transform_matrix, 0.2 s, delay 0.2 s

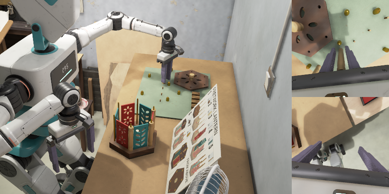R 319 -299 147, 0 0 -100, -50 -87 0, 128. L 467 488 41, 0 0 -100, -39 -92 0, 33. Base. Camera 735 -1008 948, -20 80 -56, 96 27 4
right matrix: 0.867 -0.499 0.002 0.319 -0.499 -0.867 0.001 -0.299 0.001 -0.002 -1.000 0.147; gripper: 0.128
left matrix: 0.921 -0.389 0.003 0.467 -0.389 -0.921 -0.002 0.488 0.003 0.001 -1.000 0.041; gripper: 0.033
base: 0.000 0.000 0.000

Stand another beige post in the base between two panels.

left matrix: 0.921 -0.389 0.004 0.467 -0.389 -0.921 -0.002 0.487 0.005 0.000 -1.000 0.048; gripper: 0.000
